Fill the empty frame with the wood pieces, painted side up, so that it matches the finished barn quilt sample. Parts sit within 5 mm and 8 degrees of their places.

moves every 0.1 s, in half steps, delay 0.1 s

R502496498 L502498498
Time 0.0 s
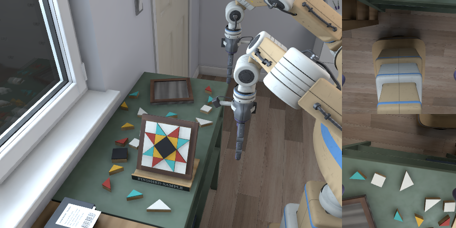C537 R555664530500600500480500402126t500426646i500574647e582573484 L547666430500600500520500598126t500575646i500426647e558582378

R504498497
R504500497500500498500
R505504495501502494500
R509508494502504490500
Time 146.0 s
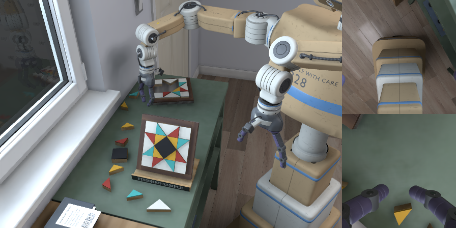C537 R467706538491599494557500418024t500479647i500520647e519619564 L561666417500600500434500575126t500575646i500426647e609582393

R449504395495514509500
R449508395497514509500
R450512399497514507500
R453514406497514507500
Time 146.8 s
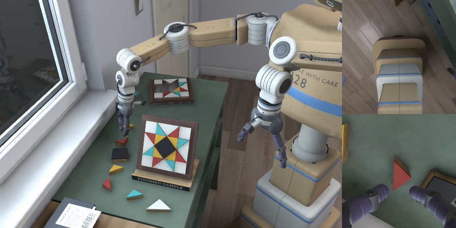C537 R446712498482598492539500408024t500480646i500520647e505625525 L561666417500600500434500575126t500575646i500426647e609582393

hold
R506496501500500502500
hold
hold
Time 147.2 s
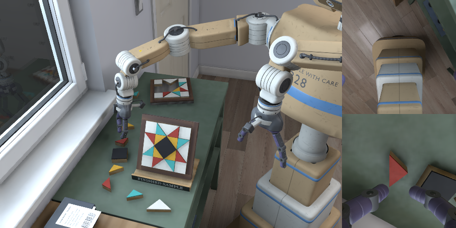C537 R445712496481598492538500408024t500480646i500520647e505626523 L561666417500600500434500575126t500575646i500426647e609582393

R506510501
R507524503
R507530503
R506530501
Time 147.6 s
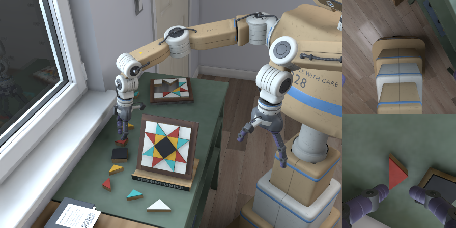C537 R445715496481598492538500408024t500480646i500520647e506628522 L561666417500600500434500575126t500575646i500426647e609582393

R506522501
R506512501500502500500
hold
hold
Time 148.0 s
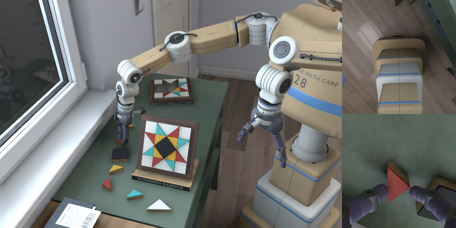C537 R445721497481598492538500407024t500480646i500520647e506631519 L561666417500600500434500575126t500575646i500426647e609582393

hold
hold
R508496501
R510494502
hold
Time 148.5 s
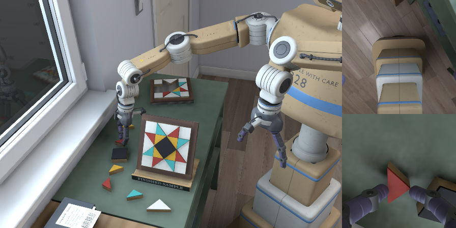C537 R445721497481598492538500407024t500480646i500520647e506631519 L561666417500600500434500575126t500575646i500426647e609582393

hold
hold
Rt500504500i500497500
Rt500506500i500495500
Rt500506500i500495500
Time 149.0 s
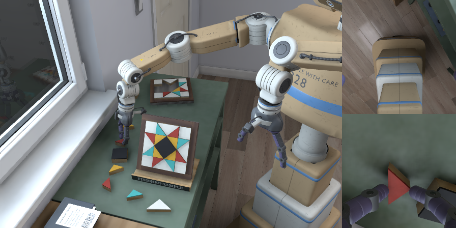C537 R445721497481598492538500407023t500480647i500520647e506631520 L561666417500600500434500575126t500575646i500426647e609582393

Rt500501500i500495500
Ri500494500
Ri500494500
Rt500503499i500498499
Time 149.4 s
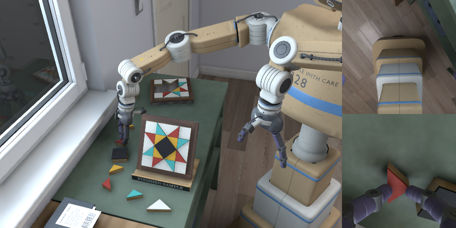C537 R445720497481598492538500407015t500484647i500515647e506631520 L561666417500600500434500575126t500575646i500426647e609582393

Rt500509497i500491496
Rt500513495i500484493
Rt500514494i500480491
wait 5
R508496501
R508494501
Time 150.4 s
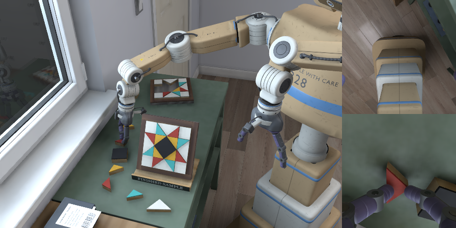C537 R445721497481598492538500407012t500486646i500514647e506631520 L561666417500600500434500575126t500575646i500426647e609582393

R509478503
R509458505500498502500
R521442529500494500500e499462561
R538436561500490500500e505456598
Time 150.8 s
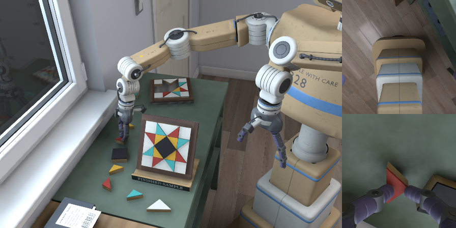C537 R446717497480598492538500408012t500486646i500514647e506628524 L561666417500600500434500575126t500575646i500426647e609582393

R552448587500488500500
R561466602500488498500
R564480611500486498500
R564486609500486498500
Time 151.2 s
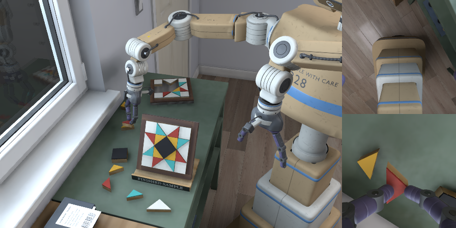C537 R455706514481598491545501411012t500486646i500514647e511621550 L561666417500600500434500575126t500575646i500426647e609582393

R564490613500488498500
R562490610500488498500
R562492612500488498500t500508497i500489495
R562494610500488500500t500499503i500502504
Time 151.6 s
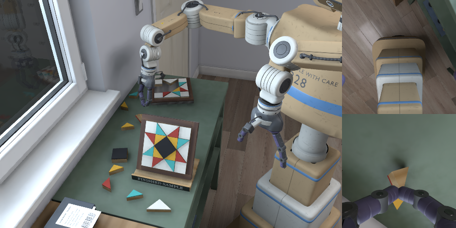C537 R468704538482598489554500416000t500493643i500505643e525618572 L561666417500600500434500575126t500575646i500426647e609582393

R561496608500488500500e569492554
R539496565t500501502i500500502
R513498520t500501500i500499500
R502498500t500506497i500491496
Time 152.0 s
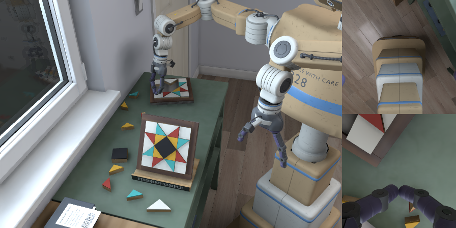C537 R479704559483598487560500420000t500492646i500507647e539616583 L561666417500600500434500575126t500575646i500426647e609582393

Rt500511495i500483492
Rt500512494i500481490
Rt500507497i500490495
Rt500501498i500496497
